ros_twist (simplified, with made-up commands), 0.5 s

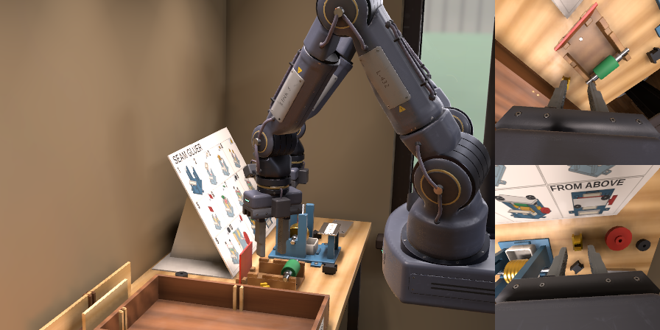R 440 -259 69, 0 0 -100, 1 -100 0, 36. L 394 140 103, 0 0 -100, -75 -66 0, 36. Base. Camera 104 1397 552, 26 -94 -21, -96 -27 2

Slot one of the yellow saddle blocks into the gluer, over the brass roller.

right_twist: {linear: {x: 0.000, y: 0.000, z: 0.000}, angular: {x: 0.00, y: 0.00, z: 0.00}}
right_gripper: {position: 0.036}
left_twist: {linear: {x: 0.000, y: 0.079, z: -0.070}, angular: {x: 0.00, y: 0.00, z: -0.25}}
left_gripper: {position: 0.036}
cmd_vel: {linear: {x: 0.000, y: 0.000}, angular: {z: 0.000}}
